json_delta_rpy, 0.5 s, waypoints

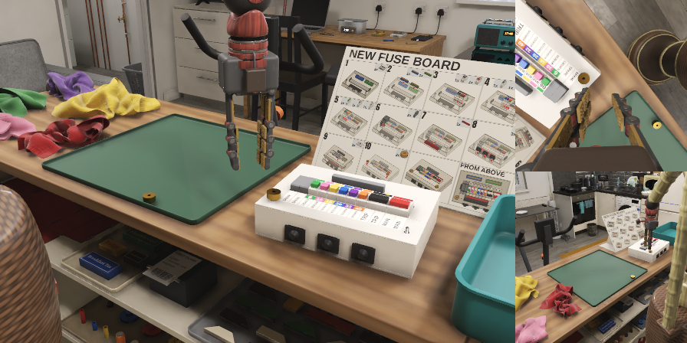R 524 -178 141, 0 0 -100, -92 39 0, 38. Base. Camera 24 -811 480, 58 70 -42, 77 -63 0

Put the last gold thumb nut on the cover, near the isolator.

{"arm": {"position": {"x": -47.8, "y": 101.0, "z": -14.9}, "rotation": {"roll": 0.8, "pitch": 0.0, "yaw": 57.0}, "grip": 0.32}, "base": {"forward": 0.0, "left": 0.1, "turn_left": 0.0}}
